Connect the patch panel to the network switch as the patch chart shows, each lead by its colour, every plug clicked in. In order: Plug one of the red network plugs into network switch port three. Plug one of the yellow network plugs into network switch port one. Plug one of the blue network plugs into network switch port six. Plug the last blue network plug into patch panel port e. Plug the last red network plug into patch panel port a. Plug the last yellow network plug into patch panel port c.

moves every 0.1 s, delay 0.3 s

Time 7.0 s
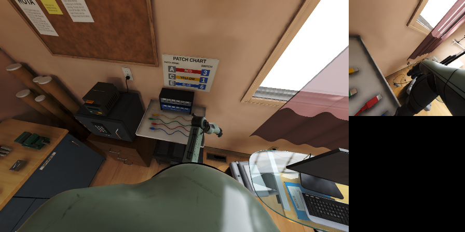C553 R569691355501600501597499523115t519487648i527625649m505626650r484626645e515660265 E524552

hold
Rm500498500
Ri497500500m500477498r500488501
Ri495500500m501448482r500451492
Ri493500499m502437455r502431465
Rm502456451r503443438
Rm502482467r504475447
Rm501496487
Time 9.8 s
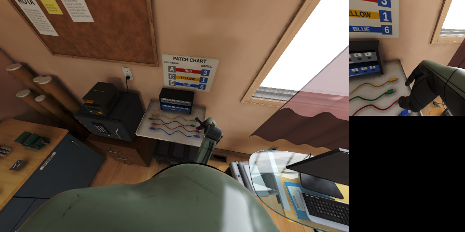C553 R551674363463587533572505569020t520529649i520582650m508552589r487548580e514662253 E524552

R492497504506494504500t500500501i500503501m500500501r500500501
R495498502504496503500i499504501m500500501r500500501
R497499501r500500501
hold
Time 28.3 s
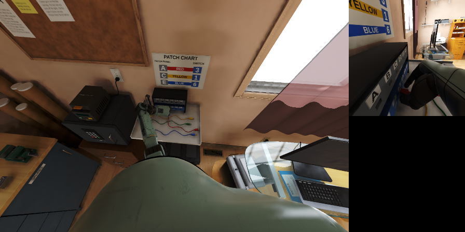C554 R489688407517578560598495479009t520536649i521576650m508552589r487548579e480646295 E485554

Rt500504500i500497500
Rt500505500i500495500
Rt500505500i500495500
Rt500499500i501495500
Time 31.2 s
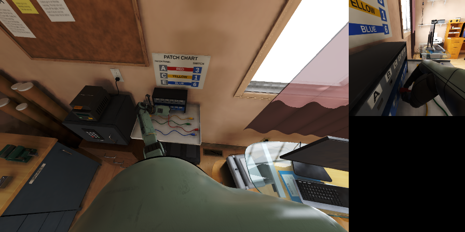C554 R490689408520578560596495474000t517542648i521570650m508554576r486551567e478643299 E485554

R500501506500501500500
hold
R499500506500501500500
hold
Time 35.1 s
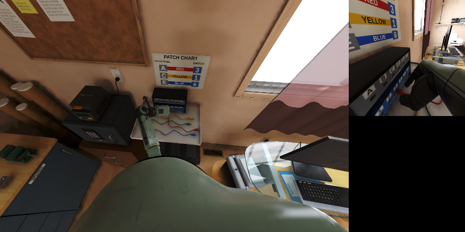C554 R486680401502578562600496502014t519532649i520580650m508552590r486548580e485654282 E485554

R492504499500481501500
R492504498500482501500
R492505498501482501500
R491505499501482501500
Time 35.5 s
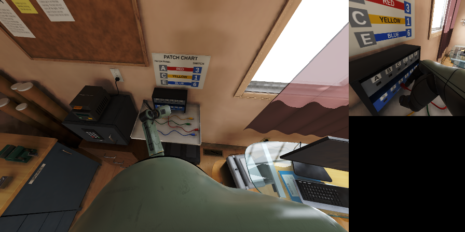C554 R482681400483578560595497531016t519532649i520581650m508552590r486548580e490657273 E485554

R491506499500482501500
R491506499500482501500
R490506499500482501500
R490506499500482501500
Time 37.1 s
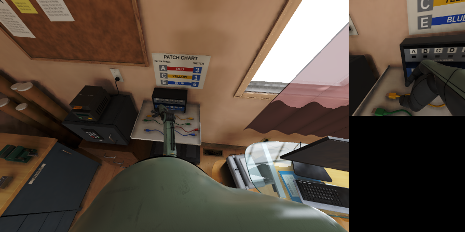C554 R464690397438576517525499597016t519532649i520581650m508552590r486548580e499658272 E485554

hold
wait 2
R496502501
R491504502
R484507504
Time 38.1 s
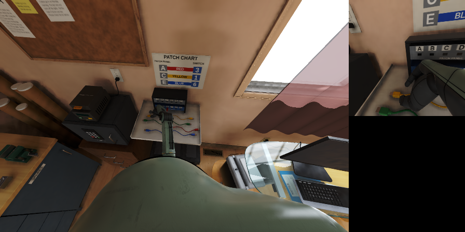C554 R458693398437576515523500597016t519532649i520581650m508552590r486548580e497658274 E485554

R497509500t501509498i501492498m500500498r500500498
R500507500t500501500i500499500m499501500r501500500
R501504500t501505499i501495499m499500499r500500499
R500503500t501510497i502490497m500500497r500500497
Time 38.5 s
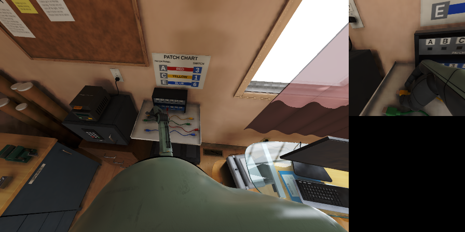C554 R452698400437576515524500597013t519533649i520579650m508552589r486548580e496657276 E485554

Rt500514496i502485496m500500496
Rt498495502i499506502m500500502r500500502
R500501500t497492502i498509502m500500503
Rt497491502i498509502
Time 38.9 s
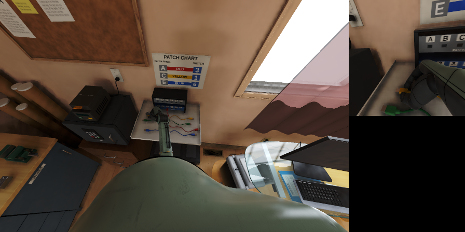C554 R452699400437576515524500597002t522541647i522571648m508552586r487548577e495657276 E485554

Rt497491502i499505501m500500501
Rt498498501i500500501m500500501
Rt499504500i501495500
Rt499506500i501493500
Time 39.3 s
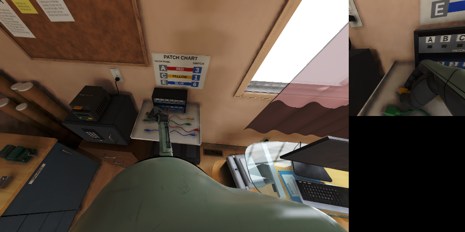C554 R452699400437576516524499597010t521536648i520578650m508552589r487548580e495657276 E485554

Ri501492500
Rt498506500i501493500
Rt498506499i501493499
Rt498505498
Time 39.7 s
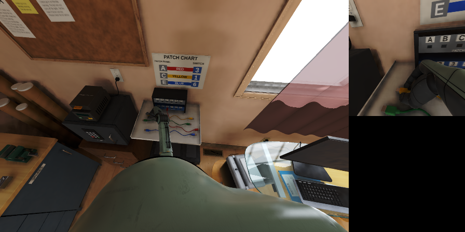C554 R452699400437576515524500597006t522538649i521574651m508552590r487548580e495657276 E485554

Rt499512496i502488496m500500497r500500497
Rt500519493i503482493m500499496r500500496
Rt500521493i503481492m500500496
Ri503481492m500500496r500500497
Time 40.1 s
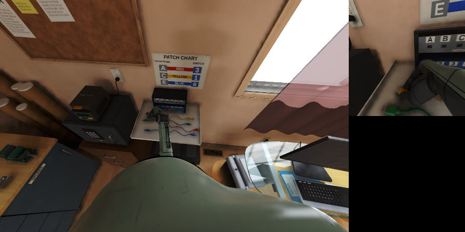C554 R452699400437576515524500597003t522539649i522570651m508552589r487548580e495657276 E485554

Rm500500496r500500497
Ri503481493m500500496r500500497
Rm500500496r500501497
Rm500500496r500501497
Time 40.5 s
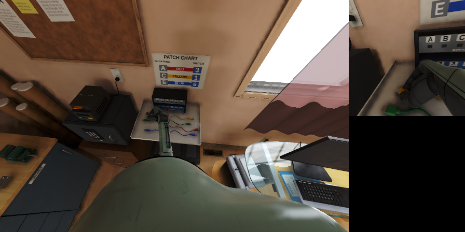C554 R452699400437576515524500597001t522540649i522569650m508552584r487548575e495657276 E485554

R500501500
R500497500m500501497r500501497
R500491500
R502482499500504500500t500515495i502486495m500501498r500501498
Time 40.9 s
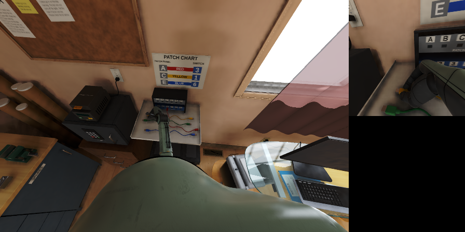C554 R452699400437576515524500597001t522541649i522569650m508552579r487549571e495657276 E485554

R504478498500508500500t500510497i501491497m500501499r500501498
R505482497500512500500t500511497i501490497
R506488496500515500500t501513496i502487496
R506491497500517500500t501515496i502485495
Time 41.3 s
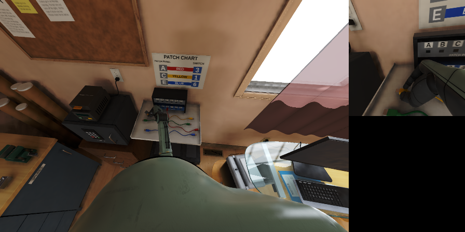C554 R453693400438576518528500596001t521541649i522569650m508553576r487551568e495657274 E485554

R507493497500518500500t501516495i502483494
R507495497500518500500t502518494i503482493
R506496497500518500500t502520493i504480492
R506497497500518500500
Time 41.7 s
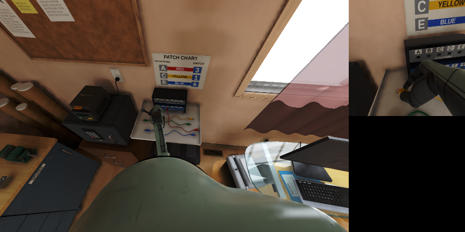C554 R456688399444576532550500587002t521541649i521569651m508554576r487551567e494659270 E485554

R507498497500518499500
R507498498499518499500
R506497498499518500500
R505498498500518500500
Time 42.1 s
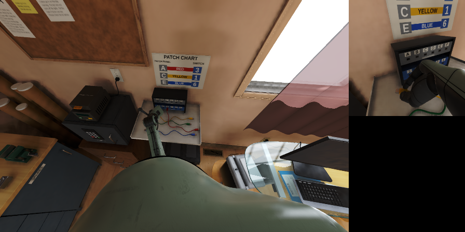C554 R460686398455576547572500570001t521541649i523569651m508554576r487551567e492659267 E485554

R505498498500518500500
R505498498500518499500
R504499498499518499500
R504499499499518500500
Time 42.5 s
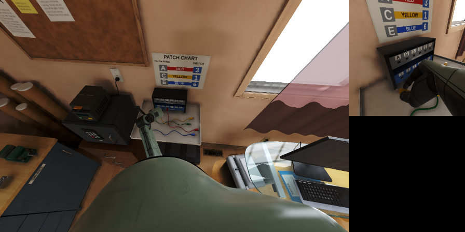C554 R463685397469576557588500547001t521541649i523569651m508554576r487551567e489659269 E485554

R504500499499518500500t503520493
R503501499499518500500
R502502500499518500500
R502503501499518500500
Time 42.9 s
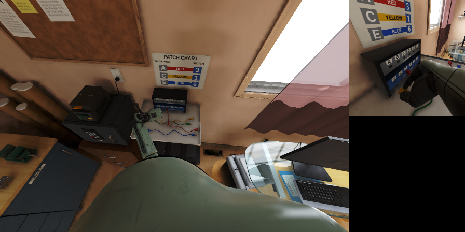C554 R466684397486576564598500521001t521541649i523569651m508554576r487551567e484656274 E485554

R502503502500517499500
R503505507500514499500
R503507511499511500500t503517495i501483494
R503506513t503519494i501481493
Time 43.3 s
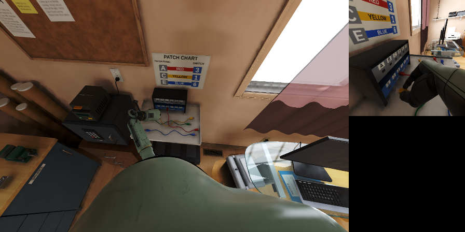C554 R468685397504576565600500493001t522541649i523569651m508554576r487551567e478652282 E485554

R502505513t503520493
R501503509t502517494i503483494
R500500505500500500500t502519494i503481493
Rt502516495i503483494
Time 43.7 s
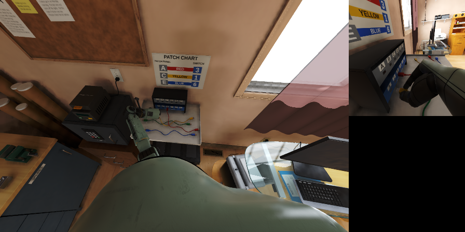C554 R470688401513576564598500480001t522541649i521569651m508554576r487551567e473646292 E485554

Rt501511497i502488496r500501500
Rt501509497i502490497
Ri501490497
hold
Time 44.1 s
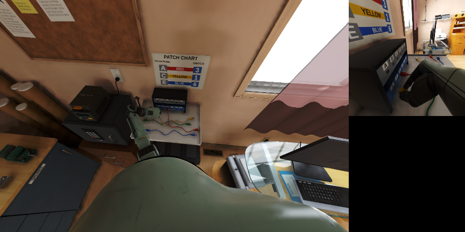C554 R470688404513576564598500480001t523541649i521570651m508554576r487551567e472644294 E485554

hold
hold
hold
R500500501499500499500
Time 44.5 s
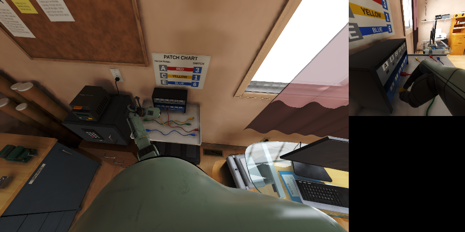C554 R470688404513576563598500480002t523541649i521570651m508554576r487552567e472644294 E485554

R500500502499499497500
R500499503499499496500
R500500504498499496500
R500500505
R500500506500499499500
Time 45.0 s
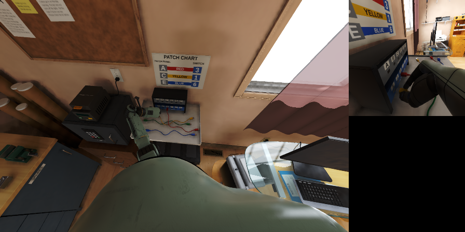C554 R470688404515576563598496481002t523541649i521570651m508554576r487552567e472644295 E485554

R501499505t500509498
R501499504
R500500503t500510497i502489496
Rt501512497i502487496
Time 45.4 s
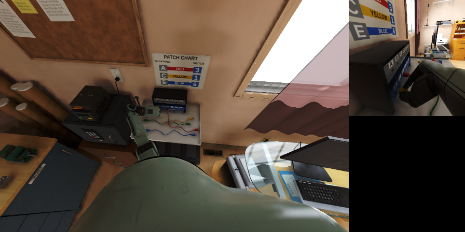C554 R470688406516577562598493482002t523541649i521570651m508554576r487552567e470642297 E485554

Rt501514496i502485495
Rt502516495i503483494
Rt502518494i504480493
R500501503500502500500t502519493i504479492
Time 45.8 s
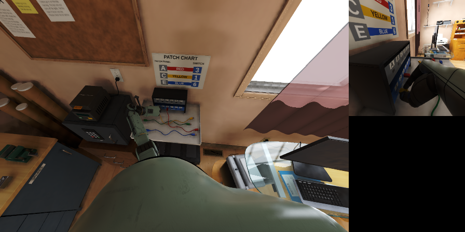C554 R470688407516577562598493482002t522541649i521570651m508554576r487552567e470641298 E485554

R499501505500503500500t502519494
R499501507500504500500
R499501509500504500500
R500501510500503500500
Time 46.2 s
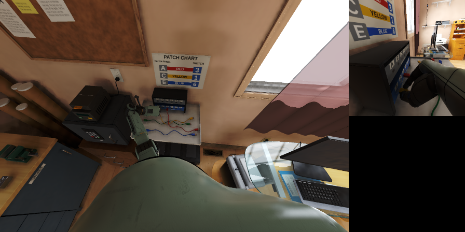C554 R470688408518577562598493481001t522542648i523570651m508554576r487552567e470640299 E485554

R501501511
hold
R501502507t506518494
hold
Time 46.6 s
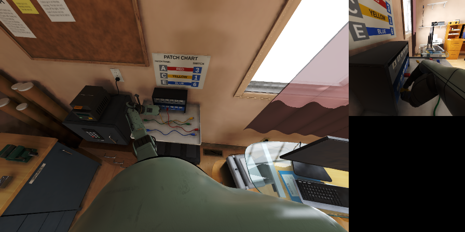C554 R470688410521577560597493475000t519543648i522570651m508554576r487552567e467636305 E485554

hold
R501502502500498500500
R501502500500497500500
R501501498500497500500
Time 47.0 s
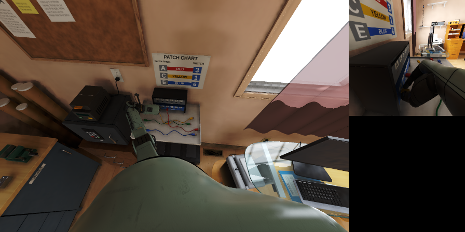C554 R470688411521577560597493476000t519543648i523570651m508554576r487552567e467634306 E485554

R501501496500497500500
Rt505515495i501482493
R500500497t505517494i502480492
Rt505519493i503479492
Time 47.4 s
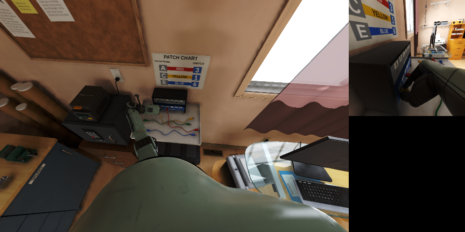C554 R470688410519577561598493479001t521542649i523570651m508554576r487552567e468637302 E485554

Rt504520493i503481493
R500500499
R500500501500501501500
R500500504500503501500
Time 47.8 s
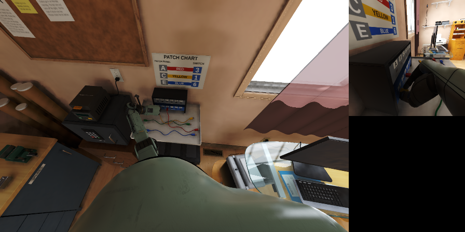C554 R470688409518577561598493481001t523541649i522569650m508554576r487552567e469638301 E485554

R500500506500504500500
R500501508500503500500
hold
hold
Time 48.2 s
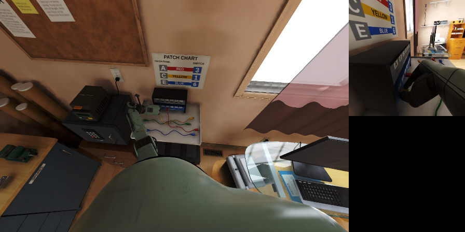C554 R470688410519577561597493478001t522542649i521569650m508554576r487552567e468637303 E485554

hold
hold
R501501504500499500500
R501501501500497500500
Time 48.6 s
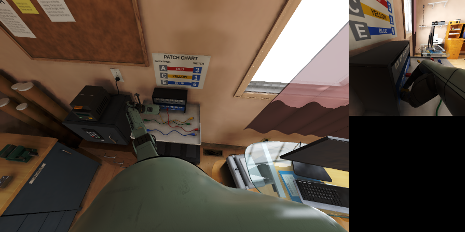C554 R470688411520577560597493476001t521542648i521570651m508554576r487552567e467634306 E485554

R501501499500497500500
R501501498501497500500
R501501498
hold
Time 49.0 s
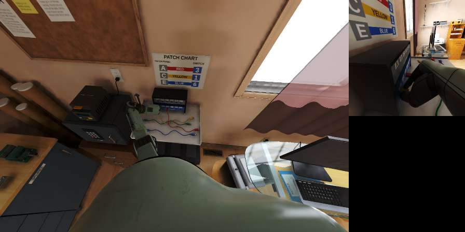C554 R470688410519577561597493479001t522542648i521570651m508554576r487552567e468636304 E485554

hold
R501500501
R502500503
hold
Rt503514496i503484495
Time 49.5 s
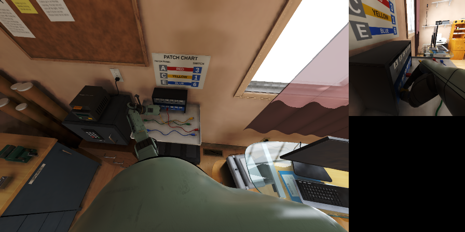C554 R470688410518577562598493481001t523542648i521570651m508554576r487552567e469638301 E485554

R501500501t501505499i501495499
R501500500t501500500i500501500
Rt501500500
Rt501500500
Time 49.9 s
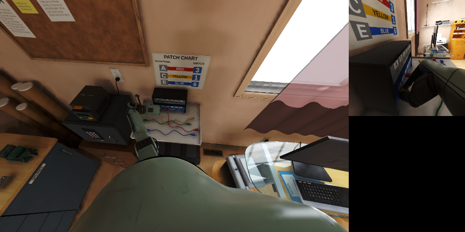C554 R471688410518577562598493481001t522542648i521570651m508554576r487552567e469638302 E485554

Rt500500499i499501500
R500500500t500498499i499503499
Rt499495499i499506499m500499503r500498504
Rt498495500m500500505r500497507
Rt498498500i500503500m500499509r500497509
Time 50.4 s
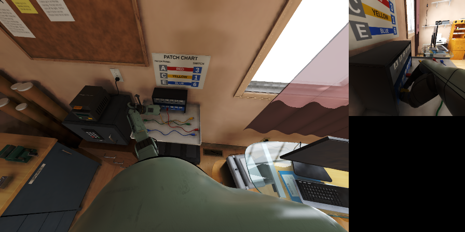C554 R471688410518577562598493480005t522539649i521571651m508554576r487552567e469638301 E485554

Rt499501500m500500506r500499507
Ri500499500m500502504r500500505
Rm500500503r500500503
Rm500500503
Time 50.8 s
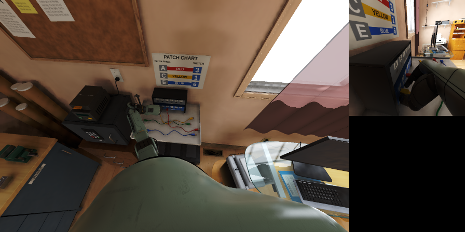C554 R471688410518577562598493480012t520534648i521577650m508553581r487549574e469638301 E485554

hold
Rm500500502
R500501499
R499501498
R499501497m500499501
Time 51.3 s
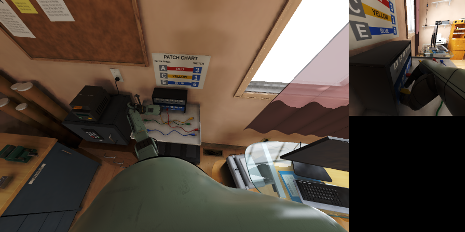C554 R471688410518577562598493480010t520536648i521577650m508553587r487549579e469638301 E485554

R500501498
hold
Ri500499500
Rt499503500i500496500
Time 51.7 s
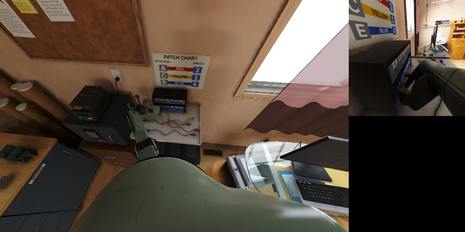C554 R471689409518577562598493480010t520536648i521576650m508553589r487549579e469639301 E485554

hold
Rt499503500i500496500
Rt500503500i501496500
Ri500496500
Rt500500501i500501500
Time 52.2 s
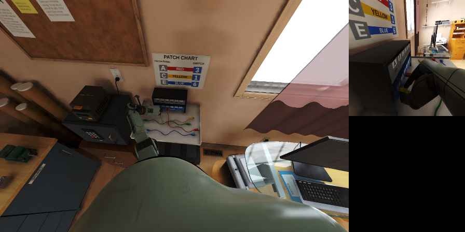C554 R471689409518577562598493480005t519538648i521573650m508552589r487549579e469639301 E485554

Rt501505499i501494498m500500499
Rt501512496i502487495m500500496r500500497
Rt502518494i503481493
Rm500500496r500500496
Rm500500496r500500497
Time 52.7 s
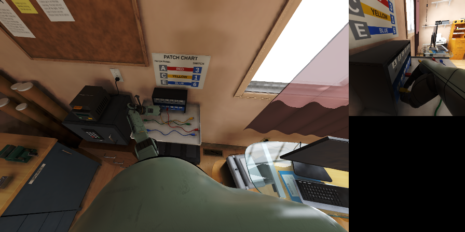C554 R471689409518577562598493480002t520540649i521571650m508552589r487549579e469639301 E485554

Rm500500496r500500497
Rm500500496r500500497
Ri503483494m500500496r500501497
Rm500500496r500501497
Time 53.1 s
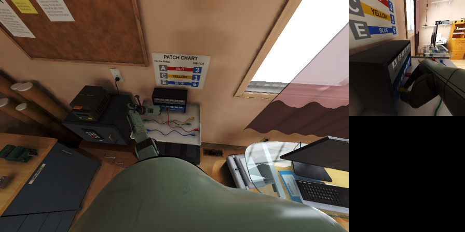C554 R471689409518577562598493480001t520541648i522569649m508553583r487549574e469639301 E485554

R499500501
R499500502500502500500m500501497r500501497
R499500504500504500500
R498500506500504500500
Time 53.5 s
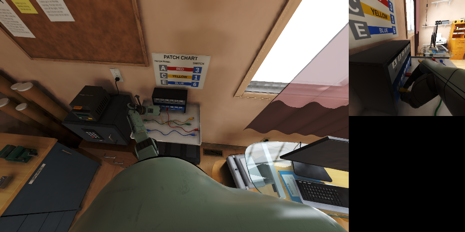C554 R471689409518577562598493480001t520541648i522569650m509553578r487550570e469639301 E485554

R499500507500503500500r499501499
R499500507500502500500
hold
hold
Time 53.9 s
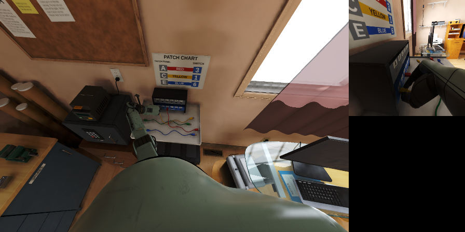C554 R470689410521577561597493475001t518542648i522570650m509554576r487551568e467635305 E485554

R500501505
Rt506515495
R500501503500499500500
R500501500500497500500
R501501499500496500500
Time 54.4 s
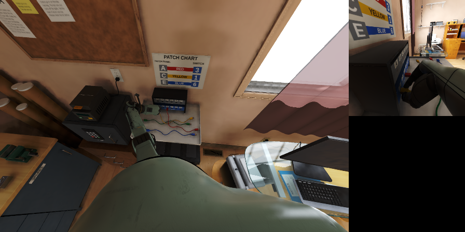C554 R470689411522577560596493474000t517542648i521570650m509554576r486551567e466633307 E485554

R501501497500497500500
hold
hold
hold
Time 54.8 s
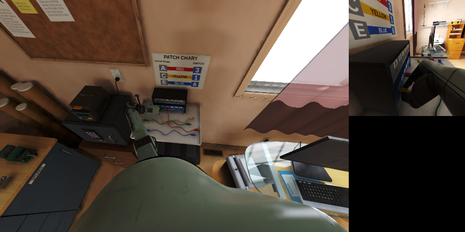C554 R470689409520577561597493478001t519542648i522570650m509554576r486551567e468636303 E485554

R500500499t502508498i501491497
R500500500t499500500i500499500
Rt500499500i500501500
hold
Rt501500500i500501500
Rt500499500
Rt500497500i500502500
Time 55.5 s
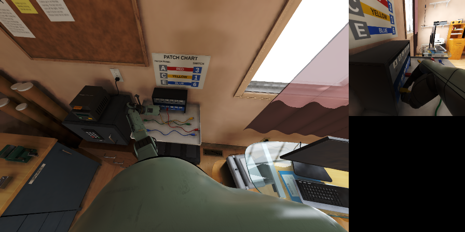C554 R470689409519577561597493478004t519540648i522571650m509554576r486551567e468637303 E485554

Ri500502499
Rt500499500
Ri499502500m500499506r500498505
Rt501500500m500499507r501497508
Ri499502500r501498509
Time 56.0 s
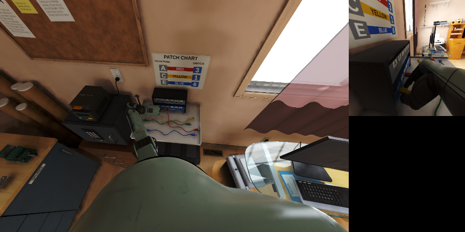C554 R470689409519577561597493478007t519537648i522573650m509554576r486551567e468637302 E485554

Rt501499500i500501500m500498505r500499506
Rm499498505r500500504
R500499500
R500495497m500500503
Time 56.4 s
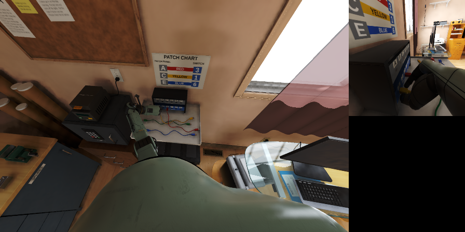C554 R470689409519577561597493478008t520537648i521576650m509552582r487548576e468637302 E485554

R500491493m500501502r500500501
R499486490500499500500
R498482487500497500500m500501501
R499486485500493500500m500501501
